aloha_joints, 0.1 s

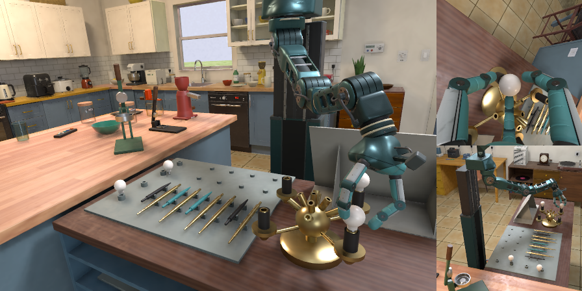R joints -31 59 47 13 -74 109, 671 316 173, 45 -22 -87, 0 -97 25, 53, tips 0 -35 153, 30 17 152, -30 17 152. Torso joints 743. Base. Camera 1201 335 481, -82 -48 -31, -49 87 -6
[-0.548, 1.032, 0.816, 0.219, -1.287, 1.895, 0.36, 0.000, -0.035, 0.153, 0.030, 0.017, 0.152, -0.030, 0.017, 0.152, 0.743, 0.000, 0.000, 0.000]

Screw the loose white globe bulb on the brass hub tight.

[-0.478, 1.002, 0.880, 0.434, -1.461, 1.487, 0.36, 0.000, -0.036, 0.153, 0.030, 0.018, 0.152, -0.030, 0.017, 0.152, 0.743, 0.000, 0.000, 0.000]
